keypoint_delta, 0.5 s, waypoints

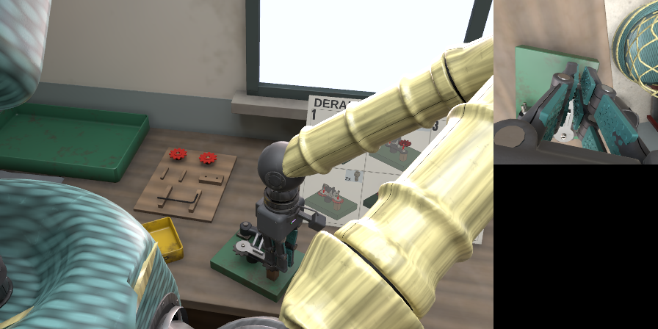R 58 801 711, 0 100 -1, -64 0 -77, 7. Camera 897, -1 62 78, 100 1 0

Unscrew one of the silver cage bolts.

R502500513477501500523501503
